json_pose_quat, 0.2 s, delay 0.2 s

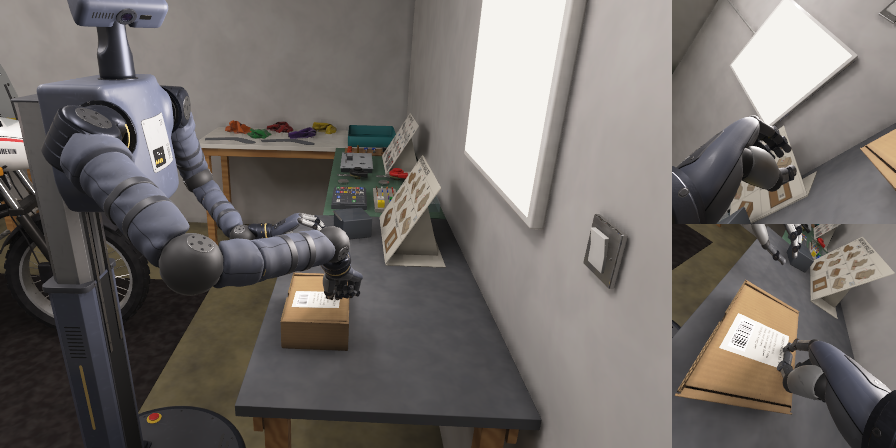R 526 -101 890, -3 -8 -100, 29 95 -9, 0, tips 33 78 95, 28 109 121, 5 40 64, -10 37 59, -22 37 55. L 476 199 936, 88 6 -47, -47 -2 -88, 19, tips 15 -30 125, 21 -64 126, 4 -64 125, -12 -64 121, -27 -67 109. Base. Camera 526 -1066 1487, 0 93 -37, 100 1 2
{"right": {"position": [0.526, -0.101, 0.890], "rotation": [0.010, -0.147, -0.988, 0.043], "gripper": 0.000, "thumb": [0.033, 0.078, 0.095], "index": [0.028, 0.109, 0.121], "middle": [0.005, 0.040, 0.064], "ring": [-0.010, 0.037, 0.059], "little": [-0.022, 0.037, 0.055]}, "left": {"position": [0.476, 0.199, 0.936], "rotation": [0.378, -0.622, 0.590, -0.350], "gripper": 0.019, "thumb": [0.015, -0.030, 0.125], "index": [0.021, -0.064, 0.126], "middle": [0.004, -0.064, 0.125], "ring": [-0.012, -0.064, 0.121], "little": [-0.027, -0.067, 0.109]}, "base": [0.000, 0.000, 0.000]}

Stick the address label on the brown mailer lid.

{"right": {"position": [0.525, -0.102, 0.885], "rotation": [0.008, -0.147, -0.988, 0.043], "index": [0.030, 0.110, 0.121], "middle": [0.005, 0.040, 0.065], "ring": [-0.010, 0.038, 0.059]}, "left": {"gripper": 0.020, "thumb": [0.015, -0.029, 0.125], "index": [0.020, -0.065, 0.126]}}
